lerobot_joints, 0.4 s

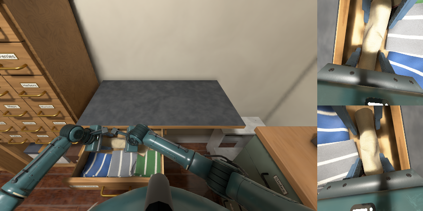R joints 38 -5 -64 69 26 -58 -34, 473 161 799, 34 43 -83, 92 1 38, 54. L joints 11 38 -20 96 51 -66 -77, 478 253 799, 37 -34 -87, -92 1 -39, 54. Torso joints 445. Base. Head 0 42. Camera 113 0 1379, 74 0 -67, 0 -100 0
{"right_j1.pos": 37.8, "right_j2.pos": -4.8, "right_j3.pos": -64.5, "right_j4.pos": 69.3, "right_j5.pos": 26.0, "right_j6.pos": -58.3, "right_j7.pos": -33.7, "right_grip.pos": 49, "left_j1.pos": 10.7, "left_j2.pos": 37.8, "left_j3.pos": -20.1, "left_j4.pos": 96.4, "left_j5.pos": 51.2, "left_j6.pos": -65.7, "left_j7.pos": -76.9, "left_grip.pos": 49, "t1.pos": 444.8, "forward.pos": 0.0, "left.pos": 0.0, "turn_left.pos": 0.0, "pan.pos": 0.1, "tilt.pos": 42.1}

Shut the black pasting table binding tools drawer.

{"right_j1.pos": 37.5, "right_j2.pos": -3.0, "right_j3.pos": -64.2, "right_j4.pos": 74.5, "right_j5.pos": 25.8, "right_j6.pos": -61.6, "right_j7.pos": -32.4, "right_grip.pos": 49, "left_j1.pos": 9.9, "left_j2.pos": 39.6, "left_j3.pos": -19.0, "left_j4.pos": 99.9, "left_j5.pos": 52.1, "left_j6.pos": -67.4, "left_j7.pos": -75.3, "left_grip.pos": 49, "t1.pos": 444.8, "forward.pos": 0.1, "left.pos": 0.0, "turn_left.pos": 0.0, "pan.pos": 0.0, "tilt.pos": 42.1}
